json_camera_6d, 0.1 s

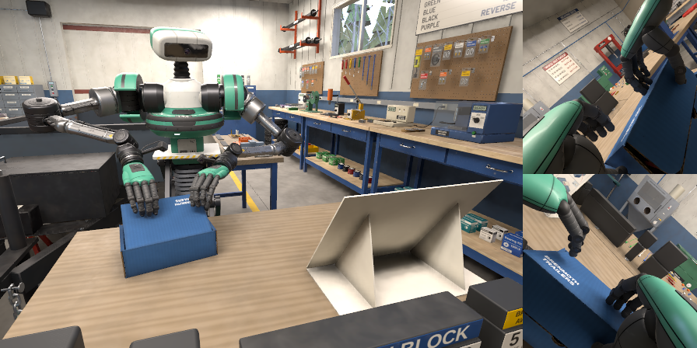R -314 98 808, 11 98 14, 56 6 -83, 54, tips 15 12 124, 21 81 125, 4 81 124, -12 75 122, -28 78 110. L -176 89 838, -14 96 -24, 32 28 90, 50, tips 15 -14 124, 21 -79 125, 4 -79 125, -12 -79 121, -27 -81 110. Base. Camera 1252, 0 -96 -29
{"right": {"position": [-0.314, 0.098, 0.808], "rotation": [0.822, -0.168, 0.545, 0.560, 0.057, -0.827], "gripper": 0.054, "thumb": [0.015, 0.012, 0.124], "index": [0.021, 0.081, 0.125], "middle": [0.004, 0.081, 0.124], "ring": [-0.012, 0.075, 0.122], "little": [-0.028, 0.078, 0.110]}, "left": {"position": [-0.176, 0.089, 0.838], "rotation": [-0.936, -0.044, 0.349, 0.324, 0.277, 0.905], "gripper": 0.050, "thumb": [0.015, -0.014, 0.124], "index": [0.021, -0.079, 0.125], "middle": [0.004, -0.079, 0.125], "ring": [-0.012, -0.079, 0.121], "little": [-0.027, -0.081, 0.110]}, "base": [0.000, 0.000, 0.000]}

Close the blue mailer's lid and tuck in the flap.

{"right": {"position": [-0.317, 0.114, 0.817], "rotation": [0.822, -0.168, 0.544, 0.563, 0.086, -0.822], "gripper": 0.056, "thumb": [0.015, 0.011, 0.124], "index": [0.021, 0.083, 0.125], "middle": [0.004, 0.083, 0.125], "ring": [-0.012, 0.083, 0.122], "little": [-0.027, 0.084, 0.110]}, "left": {"position": [-0.176, 0.090, 0.836], "rotation": [-0.936, -0.044, 0.350, 0.326, 0.274, 0.905], "gripper": 0.050, "thumb": [0.015, -0.015, 0.124], "index": [0.021, -0.080, 0.125], "middle": [0.004, -0.079, 0.125], "ring": [-0.012, -0.080, 0.121], "little": [-0.027, -0.081, 0.110]}, "base": [0.000, 0.000, 0.000]}
